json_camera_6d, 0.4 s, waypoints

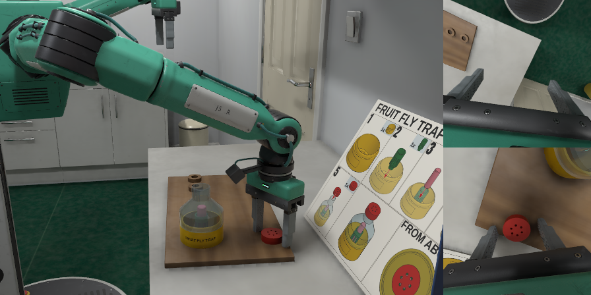R 100 168 881, -1 95 31, -65 -24 72, 68. L -163 -301 1276, -1 95 31, -35 -29 89, 110. Camera 461, 0 -95 -31
{"right": {"position": [0.100, 0.168, 0.881], "rotation": [-0.758, 0.197, -0.622, -0.652, -0.240, 0.719], "gripper": 0.068}, "left": {"position": [-0.163, -0.301, 1.276], "rotation": [-0.936, 0.106, -0.336, -0.353, -0.295, 0.888], "gripper": 0.110}}

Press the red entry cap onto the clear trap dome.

{"right": {"position": [0.101, 0.168, 0.882], "rotation": [-0.758, 0.197, -0.622, -0.652, -0.240, 0.719], "gripper": 0.032}, "left": {"position": [-0.163, -0.301, 1.276], "rotation": [-0.936, 0.105, -0.336, -0.352, -0.295, 0.889], "gripper": 0.110}}
